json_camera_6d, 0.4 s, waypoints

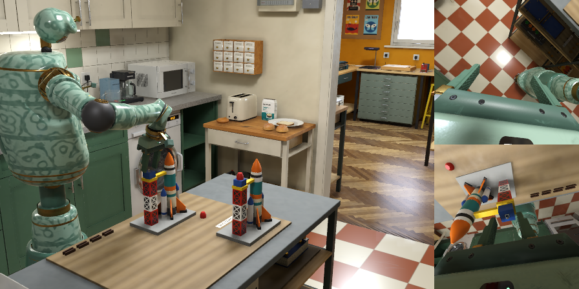R -238 78 1629, -20 89 40, -58 22 -78, 43. L -609 -136 2278, 50 84 20, -8 27 -96, 110. Base. Camera 759, 0 -96 -27
{"right": {"position": [-0.238, 0.078, 1.629], "rotation": [0.789, 0.395, -0.471, -0.580, 0.222, -0.784], "gripper": 0.043}, "left": {"position": [-0.609, -0.136, 2.278], "rotation": [0.864, -0.460, -0.205, -0.081, 0.274, -0.958], "gripper": 0.110}, "base": [0.000, 0.000, 0.000]}

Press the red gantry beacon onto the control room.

{"right": {"position": [-0.188, 0.048, 1.641], "rotation": [0.705, 0.421, -0.570, -0.685, 0.200, -0.700], "gripper": 0.040}, "left": {"position": [-0.609, -0.136, 2.278], "rotation": [0.864, -0.460, -0.205, -0.081, 0.274, -0.958], "gripper": 0.110}, "base": [0.000, 0.000, 0.000]}
